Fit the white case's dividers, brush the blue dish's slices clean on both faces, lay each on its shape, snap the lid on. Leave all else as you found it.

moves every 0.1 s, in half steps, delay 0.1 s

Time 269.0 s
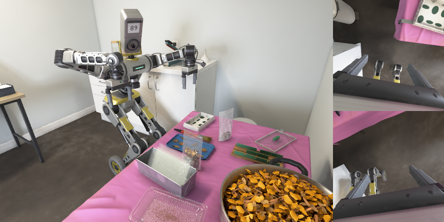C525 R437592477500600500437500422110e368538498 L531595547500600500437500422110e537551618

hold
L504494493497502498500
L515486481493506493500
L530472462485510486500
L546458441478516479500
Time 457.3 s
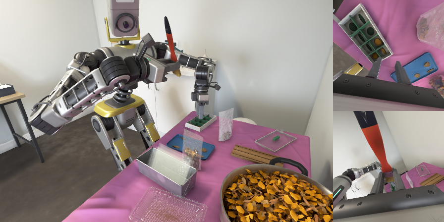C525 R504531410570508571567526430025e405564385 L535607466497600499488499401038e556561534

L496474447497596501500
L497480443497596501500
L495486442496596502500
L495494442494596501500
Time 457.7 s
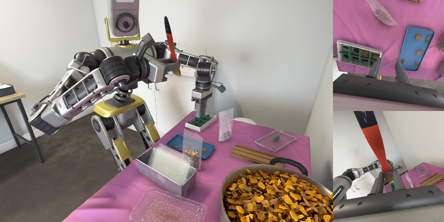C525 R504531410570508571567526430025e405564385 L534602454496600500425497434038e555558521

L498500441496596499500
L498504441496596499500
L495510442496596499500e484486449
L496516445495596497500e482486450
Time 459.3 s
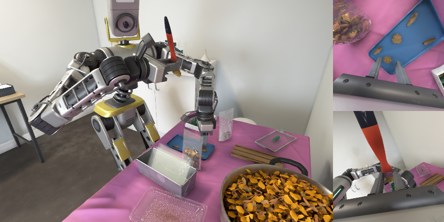C525 R504531410570508571567526430025e405564385 L533622424500600500499500600038e543559495

L501510498
L502520497
L502526497
L501524498
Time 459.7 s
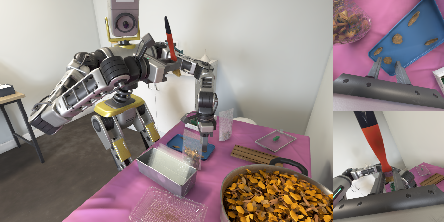C525 R504531410570508571567526430025e405564385 L533625424500600500499500600038e542561495

L500524500
L500520500
L500512500
hold
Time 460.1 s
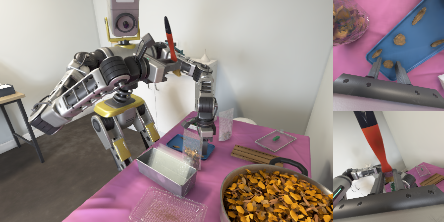C525 R504531410570508571567526430025e405564385 L533629424500600500499500600038e541562494

hold
L500504500
L500502500
hold
hold
L500500500500500500484
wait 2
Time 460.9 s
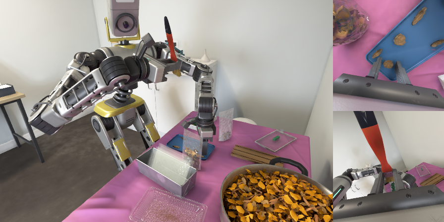C525 R504531410570508571567526430025e405564385 L533629424500600500499500600028e541562494

hold
hold
hold
L502486501
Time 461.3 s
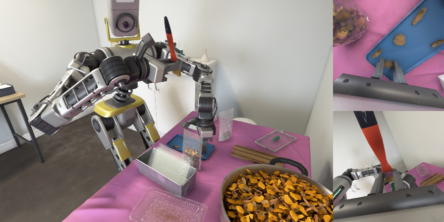C525 R504531410570507571567526430025e405564385 L533629424500600500499500600024e541562494

L500466500
L497448501498508506500
L493434503497518512500
L488416507493534522500
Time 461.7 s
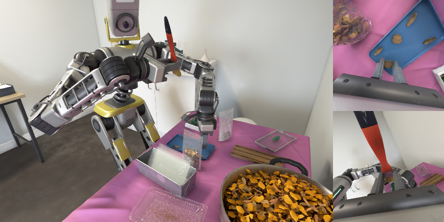C525 R504531410570507571567526430025e405564385 L533618424496600499505501600024e544558496

L480404513489546531500
L475396517484552535500e525472531
R502500501 L474396519480552535500e523472527
R509504504 L472394520477550535500
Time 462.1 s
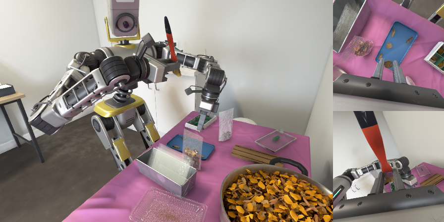C525 R504531410570507571567526430025e405564385 L528596427470595493539519590024e550552502

R521508509 L471396522475550534500
R538516518 L473394523469548532500
R555524526 L473394523466546533500
R557530533 L474398521466542530500
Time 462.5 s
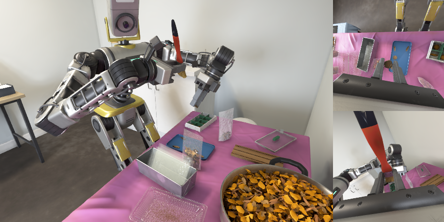C525 R512535414570508571567526431025e411566385 L521572432444582489560549563024e552550507

R548532536 L475408520465536527500e507490512
R531526530 L480430516472526520500e504494508
R516518520 L488454511482516512500e501502503
R506510509 L492480504493508507500e500500500
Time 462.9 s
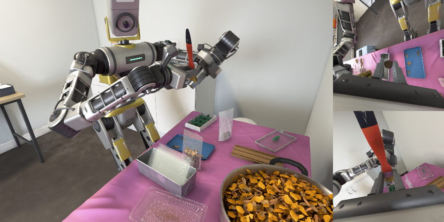C525 R520540420570508571567526430025e417569387 L517556436430570486562569538024e553549508

hold
L501500498500500500500
hold
R501502503 L500502500
R512516518
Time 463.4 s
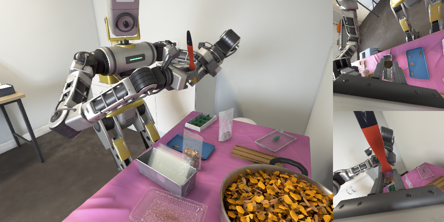C525 R520541421570508571567526430025e417570387 L517556436429569487561570536024e553549508

R521528533
R509524527
R491516513
R486516507
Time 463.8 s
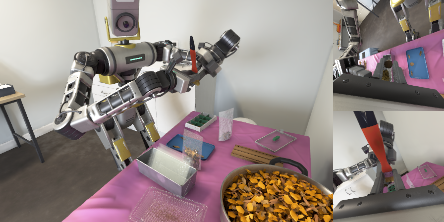C525 R522545426570507571567526430025e417573388 L517556436429569487561570537024e553549508

R489516505
R491506496e485498497
R490494489
R498498496
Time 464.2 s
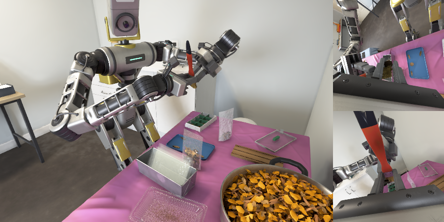C525 R519547426571507570567526430025e414573388 L517556436429569487561570537024e553549508

R506506506
R503502502
R494494494
R498498499
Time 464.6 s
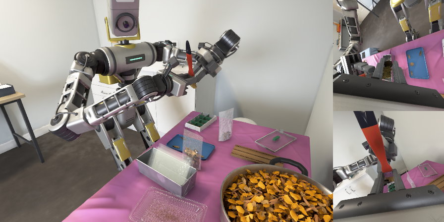C525 R519548426570508571567526430025e414573388 L517556436429569487561570537024e553549508

R504506508
R502502501
R496492492
R499498497
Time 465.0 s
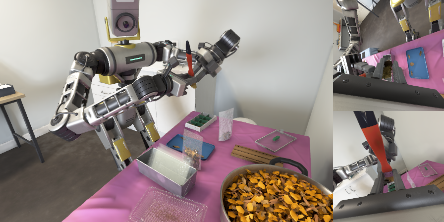C525 R519548426570508571567526430025e415573388 L517556436429569487561570537024e553549508

R504506508
R501502503
R494494494
R499498497
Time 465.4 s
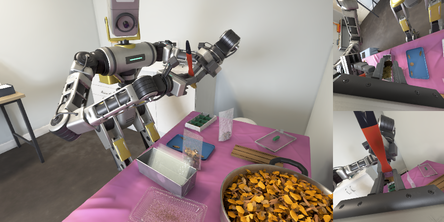C525 R519547426570508571567526430025e415573388 L517556436429569487561570537024e553549508

R506506506
R502502501
R494494494
R498498499
